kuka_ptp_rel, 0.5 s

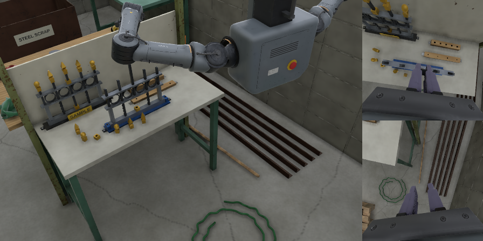R joints 123 70 -114 117 -76 9 -75, 460 -347 375, 22 14 -97, 54 -84 0, 27. L joints 136 71 -128 108 -72 -4 -46, 530 451 417, 46 8 -88, 17 -98 0, 11. Torso joints 469. Base. Camera -948 843 1260, 68 -31 -66, -45 -89 -5

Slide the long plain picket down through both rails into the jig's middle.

L: PTP_REL {A1 -2.41, A2 0.88, A3 -0.42, A4 0.55, A5 2.24, A6 -1.93, A7 -0.34}
L: GRIP(0.0)
